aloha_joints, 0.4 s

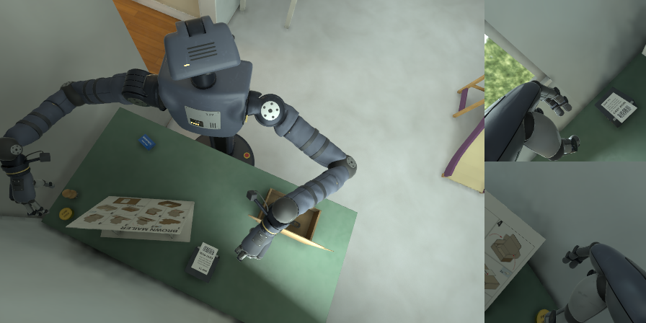R joints -6 67 30 100 80 -71 -13, 482 -518 1084, 14 3 -99, 97 20 14, 81, tips 15 -1 125, 24 95 126, 6 95 125, -10 40 66, -21 39 59. L joints 60 65 -44 122 71 -65 22, 521 221 1137, 18 -11 -98, -85 49 -21, 39, tips 15 -20 124, 24 -74 125, 6 -74 125, -10 -41 66, -21 -40 59. Torso joints 753. Base. Camera 485 159 1981, -29 0 -96, -16 99 5
[1.040, 1.135, -0.772, 2.121, 1.240, -1.139, 0.382, 0.41, 0.015, -0.020, 0.124, 0.024, -0.074, 0.125, 0.006, -0.074, 0.125, -0.010, -0.041, 0.066, -0.021, -0.040, 0.059, -0.105, 1.170, 0.519, 1.749, 1.390, -1.245, -0.220, 0.85, 0.015, -0.001, 0.125, 0.024, 0.095, 0.126, 0.006, 0.095, 0.125, -0.010, 0.040, 0.066, -0.021, 0.039, 0.059, 0.753, 0.000, 0.000, 0.000]

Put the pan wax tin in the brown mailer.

[1.040, 1.135, -0.772, 2.121, 1.240, -1.140, 0.382, 0.41, 0.015, -0.020, 0.124, 0.024, -0.074, 0.125, 0.006, -0.074, 0.125, -0.010, -0.041, 0.066, -0.021, -0.040, 0.058, 0.104, 1.191, 0.210, 1.375, 1.493, -1.156, -0.551, 0.85, 0.015, -0.001, 0.124, 0.024, 0.096, 0.125, 0.006, 0.095, 0.125, -0.010, 0.040, 0.066, -0.021, 0.039, 0.060, 0.753, 0.000, 0.000, 0.000]
